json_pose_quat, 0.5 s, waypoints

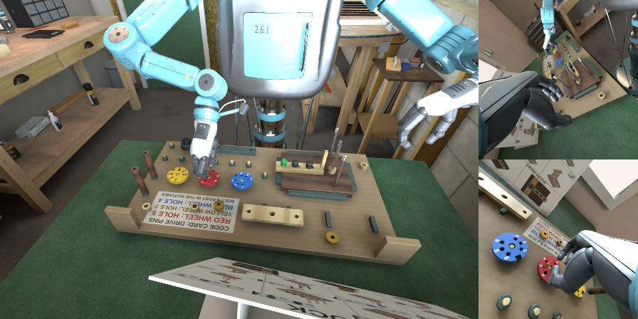R 485 -153 856, 2 0 -100, 98 -18 2, 6, tips 17 32 106, 18 62 108, 7 43 74. L 458 323 982, 0 0 -100, -20 98 0, 42, tips 15 -18 125, 24 -75 126, 6 -75 125. Base. Camera 925 5 1306, -74 -12 -66, -14 99 -3
{"right": {"position": [0.485, -0.153, 0.856], "rotation": [0.007, 0.767, 0.641, 0.006], "gripper": 0.006, "thumb": [0.017, 0.032, 0.106], "index": [0.018, 0.062, 0.108], "middle": [0.007, 0.043, 0.074]}, "left": {"position": [0.458, 0.323, 0.982], "rotation": [0.001, 0.099, -0.995, 0.000], "gripper": 0.042, "thumb": [0.015, -0.018, 0.125], "index": [0.024, -0.075, 0.126], "middle": [0.006, -0.075, 0.125]}, "base": [0.000, 0.000, 0.000]}

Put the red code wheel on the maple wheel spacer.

{"right": {"rotation": [0.010, 0.768, 0.640, 0.007], "gripper": 0.051, "thumb": [0.018, 0.002, 0.125], "index": [0.018, 0.095, 0.125], "middle": [0.004, 0.074, 0.118]}, "left": {"position": [0.459, 0.323, 0.982], "middle": [0.006, -0.075, 0.126]}}
